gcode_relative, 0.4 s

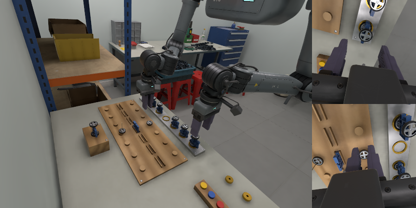R 374 -81 81, -1 0 -100, -100 1 1, 16. L 289 165 100, 0 0 -100, -100 -10 0, 60. Base. Camera 702 441 481, -49 -69 -53, -84 53 9

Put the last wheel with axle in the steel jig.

T1 G91 G1 X85.7 Y20.5 Z-0.3
T2 G91 G1 X-0.1 Y27.3 Z15.9 A-0.1 B-0.1 C-3.8 S59.7
